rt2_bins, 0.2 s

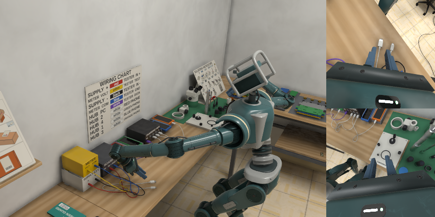R 292 -390 259, 54 39 -74, 59 -81 -1, 26. L 396 481 58, -49 -46 -74, -70 72 1, 26. Base. Camera -373 1605 1087, 46 -78 -43, -85 -53 4

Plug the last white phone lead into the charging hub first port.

0 128 128 128 128 128 128 195 124 124 123 128 128 128 195 128 128 128
